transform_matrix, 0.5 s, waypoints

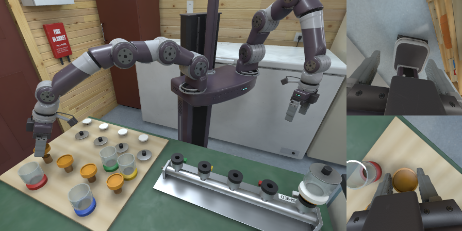R 16 -841 82, -3 -42 -91, -100 7 0, 51. L 391 133 95, 0 0 -100, 0 -100 0, 94. Base. Camera 695 -672 537, -72 42 -54, 51 86 -2
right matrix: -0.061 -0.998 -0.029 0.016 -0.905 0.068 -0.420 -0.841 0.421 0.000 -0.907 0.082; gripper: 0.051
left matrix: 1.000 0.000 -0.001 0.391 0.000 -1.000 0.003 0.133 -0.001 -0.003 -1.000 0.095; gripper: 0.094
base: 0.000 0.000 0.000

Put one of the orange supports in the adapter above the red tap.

right matrix: 0.054 -0.998 0.024 0.066 -0.903 -0.059 -0.425 -0.792 0.426 0.001 -0.905 0.136; gripper: 0.041
left matrix: 1.000 0.000 -0.002 0.391 0.000 -1.000 0.002 0.133 -0.002 -0.002 -1.000 0.095
